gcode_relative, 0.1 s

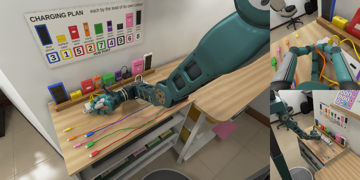R 511 191 44, 45 75 -49, 51 -66 -55, 10, tips 0 -9 149, 13 7 152, -14 8 152. Base. Camera 10 283 592, 61 -42 -67, -55 -83 1

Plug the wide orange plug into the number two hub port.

G91 G1 X0.0 Y0.0 Z-1.3 A0.0 B0.0 C0.0 S0.0
